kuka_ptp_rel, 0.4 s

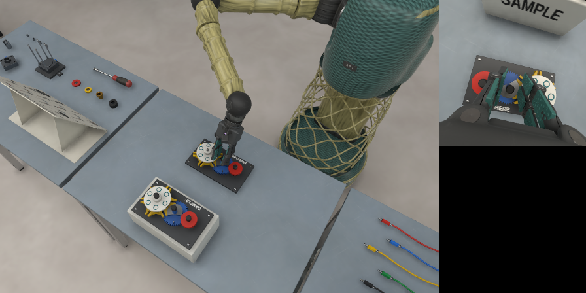R joints 103 44 72 106 74 65 63, 832 -160 95, 44 4 -90, 8 -100 -1, 31. Torso joints 562. Camera 1325 259 1173, -41 -35 -84, -65 76 0

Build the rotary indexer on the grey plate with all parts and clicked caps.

PTP_REL {A1 1.36, A2 4.99, A3 0.14, A4 5.31, A5 -1.10, A6 2.46, A7 2.55}
GRIP(46.4)
SET_torso({t1 -1.1})
